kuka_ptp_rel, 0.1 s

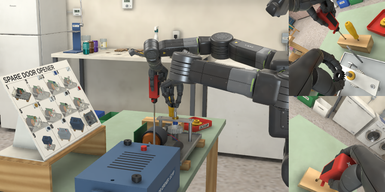R joints 106 28 -114 49 -106 96 -69, 630 -402 229, 6 -2 -100, -5 -100 2, 36, tips 14 21 124, 23 72 125, 6 72 125, -11 43 56, -22 42 50. L joints 100 -8 -96 74 71 -61 52, 482 -216 203, -1 0 -100, -79 61 1, 23, tips 15 -27 124, 24 -64 125, 6 -66 125, -10 -42 56, -22 -42 51. Torso joints 296. Base. Camera 11 1463 630, 33 -92 -22, -94 -34 0

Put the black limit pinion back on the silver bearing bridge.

R: PTP_REL {A1 -0.10, A2 -0.02, A3 -0.01, A4 0.00, A5 -0.01, A6 -0.05, A7 0.06}
R: GRIP(20.9)
L: PTP_REL {A1 -0.99, A2 -0.19, A3 0.73, A4 -0.10, A5 -1.31, A6 -0.50, A7 -0.51}
L: GRIP(8.0)
